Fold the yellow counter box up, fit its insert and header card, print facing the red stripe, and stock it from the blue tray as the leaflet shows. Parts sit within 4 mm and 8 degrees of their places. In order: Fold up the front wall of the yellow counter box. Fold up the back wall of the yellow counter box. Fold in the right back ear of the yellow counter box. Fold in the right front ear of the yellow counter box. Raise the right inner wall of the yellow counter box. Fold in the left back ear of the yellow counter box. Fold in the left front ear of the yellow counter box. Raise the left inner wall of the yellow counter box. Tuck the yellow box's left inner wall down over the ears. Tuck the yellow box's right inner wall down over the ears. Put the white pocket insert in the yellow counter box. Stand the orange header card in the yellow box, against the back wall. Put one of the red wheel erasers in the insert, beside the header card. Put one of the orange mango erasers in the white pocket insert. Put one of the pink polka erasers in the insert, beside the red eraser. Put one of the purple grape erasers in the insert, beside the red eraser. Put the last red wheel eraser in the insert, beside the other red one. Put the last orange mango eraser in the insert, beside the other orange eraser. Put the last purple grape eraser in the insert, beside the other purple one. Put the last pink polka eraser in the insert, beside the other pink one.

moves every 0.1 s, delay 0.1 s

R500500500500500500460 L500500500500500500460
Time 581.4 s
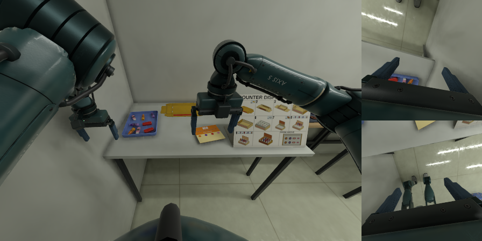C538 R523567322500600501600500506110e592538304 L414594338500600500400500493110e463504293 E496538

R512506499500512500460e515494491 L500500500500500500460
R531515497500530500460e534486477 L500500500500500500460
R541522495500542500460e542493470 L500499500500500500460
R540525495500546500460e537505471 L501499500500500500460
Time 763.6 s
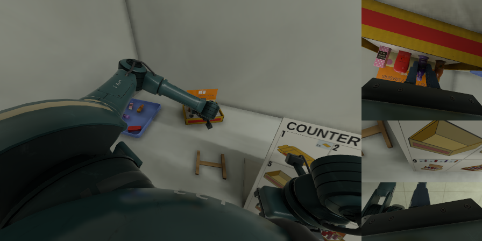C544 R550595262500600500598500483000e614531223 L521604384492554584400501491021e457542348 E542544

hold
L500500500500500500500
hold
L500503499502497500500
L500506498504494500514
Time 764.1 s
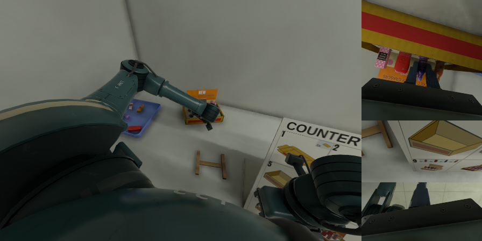C544 R550595262500600500598500483000e614531224 L521604384492552585401500490021e459543348 E542544

L500505499503495500505
hold
hold
L501498498
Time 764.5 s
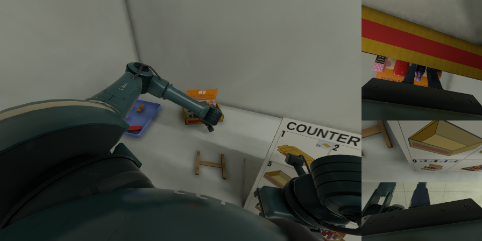C544 R550595262500600500598500483000e614531223 L521606383487549586401501484026e462545348 E542544

L502488488e505491500
L502478478499499499500e505480501
L492478478498496490500e490483501
L478484482496491480515
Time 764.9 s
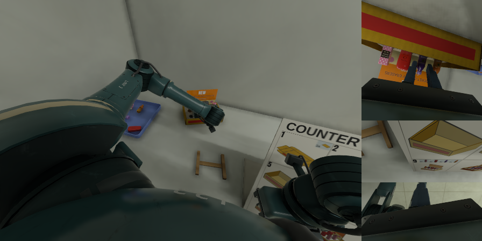C544 R550595262500600500598500483000e614531224 L521601378487549586401501484026e463541348 E542544

L462492486490487470500
L452499486484486465500
L444502486482485465500
L440503485482485468500
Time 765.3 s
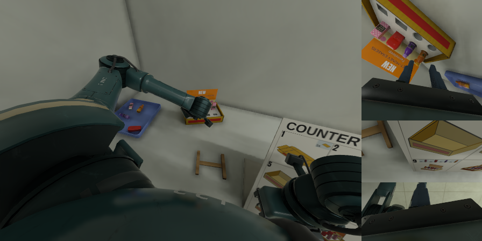C544 R550595262500600500598500483000e614531223 L504597370497568574416539461041e430540343 E542544

L437503484481485472500
L437503483481484475500
L436504483480483476500e430505421
L435505482478481476500e442509414
